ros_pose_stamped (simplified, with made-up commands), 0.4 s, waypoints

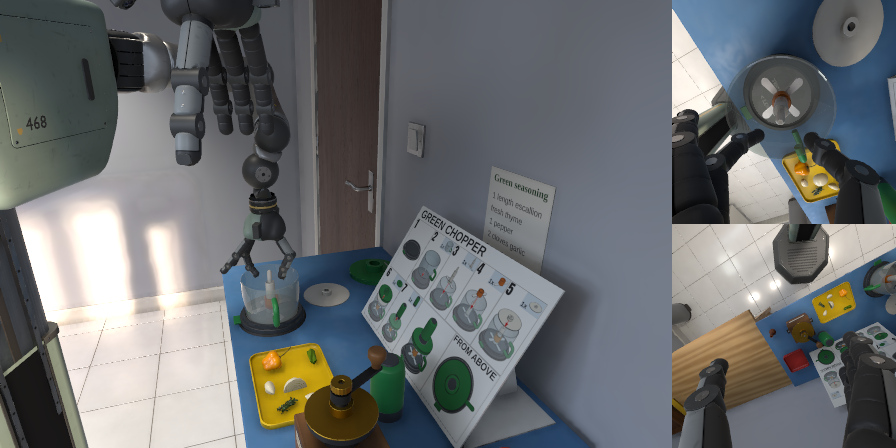R 441 -199 1380, 0 0 -100, 0 100 0, 126, tips 0 -75 145, 23 74 147, 0 74 147, -23 74 147. L 341 269 994, 1 -1 -100, 99 -10 1, 45, tips 0 32 145, 23 -95 136, 0 -30 147, -23 -97 134. Base. Camera 584 -583 1436, -9 93 -35, 100 10 -1
right_pose: {position: {x: 0.4407, y: -0.1994, z: 1.3798}, orientation: {x: 0.000, y: -1.000, z: 0.001, w: 0.001}}
right_gripper: {position: 0.1261}
right_thumb: {thumb_x: 0.0000, thumb_y: -0.0753, thumb_z: 0.1451}
right_index: {index_x: 0.0230, index_y: 0.0736, index_z: 0.1467}
right_middle: {middle_x: 0.0000, middle_y: 0.0736, middle_z: 0.1467}
right_ring: {ring_x: -0.0230, ring_y: 0.0736, ring_z: 0.1467}
left_pose: {position: {x: 0.3415, y: 0.2692, z: 0.9940}, orientation: {x: 0.743, y: 0.669, z: 0.001, w: 0.006}}
left_gripper: {position: 0.0448}
left_thumb: {thumb_x: 0.0000, thumb_y: 0.0322, thumb_z: 0.1448}
left_index: {index_x: 0.0230, index_y: -0.0945, index_z: 0.1356}
left_middle: {middle_x: 0.0000, middle_y: -0.0303, middle_z: 0.1468}
left_ring: {ring_x: -0.0230, ring_y: -0.0971, ring_z: 0.1341}
base: {forward: 0.0000, left: 0.0000, turn_left: 0.000}

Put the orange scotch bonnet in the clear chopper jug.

right_pose: {position: {x: 0.4414, y: -0.2005, z: 1.3795}, orientation: {x: 0.000, y: -1.000, z: 0.000, w: 0.001}}
left_pose: {position: {x: 0.3661, y: 0.1716, z: 1.0089}, orientation: {x: 0.863, y: 0.506, z: 0.002, w: 0.005}}
left_gripper: {position: 0.0518}
left_thumb: {thumb_x: 0.0000, thumb_y: 0.0348, thumb_z: 0.1447}
left_index: {index_x: 0.0230, index_y: -0.1024, index_z: 0.1292}
left_middle: {middle_x: 0.0000, middle_y: -0.0342, middle_z: 0.1467}
left_ring: {ring_x: -0.0230, ring_y: -0.1026, ring_z: 0.1288}
base: {forward: 0.0001, left: 0.0002, turn_left: 0.000}
